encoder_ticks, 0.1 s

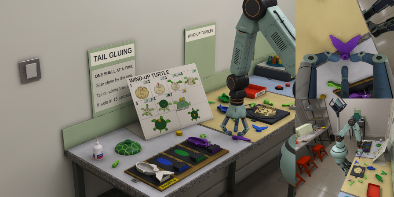R joints 22 29 134 14 10 -136, 302 -131 24, 0 -1 -100, -18 98 -1, 30, tips 0 -23 133, 20 11 133, -20 12 132. Torso joints 285. Base. Camera -163 1538 823, 45 -82 -34, -88 -47 -3
2294,2383,3571,2210,2162,504,30,0,-23,133,20,11,133,-20,12,132,285,0,0,2048

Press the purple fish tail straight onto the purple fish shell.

2294,2408,3569,2281,2140,425,30,0,-23,133,20,11,133,-19,12,133,285,0,0,2048
